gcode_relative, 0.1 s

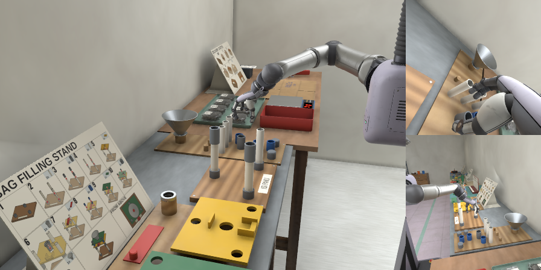R 514 -195 161, 0 0 -100, 95 -32 0, 51, tips 12 7 105, 20 71 105, 5 71 105, -8 34 55. Base. Camera 262 1096 617, 28 -89 -37, -95 -30 -1

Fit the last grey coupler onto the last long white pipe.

G91 G1 X5.3 Y-18.1 Z-13.1 A0.1 B0.0 C-2.4 S51.5
